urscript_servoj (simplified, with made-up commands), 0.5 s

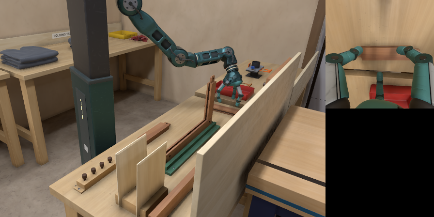R joints 22 38 60 -40 -86 -107, 538 -260 861, 0 -2 -100, 11 99 -2, 90, tips 0 -54 152, 46 27 152, -46 26 152. Torso joints 701. Base. Camera -536 -1106 1422, 54 73 -43, 81 -58 3
servoj([0.3780, 0.6649, 1.0494, -0.6902, -1.5089, -1.8675])
rq_move(100)
set_thumb([0.000, -0.054, 0.152])
set_index([0.046, 0.027, 0.152])
set_middle([-0.046, 0.026, 0.152])
set_torso([0.701])
set_base([0.000, 0.000, 0.0000])

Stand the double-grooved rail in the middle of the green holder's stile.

servoj([0.3869, 0.6754, 0.9684, -0.6719, -1.4492, -1.8390])
rq_move(99)
set_index([0.047, 0.027, 0.152])
set_middle([-0.046, 0.027, 0.152])
set_base([0.000, 0.000, 0.0002])
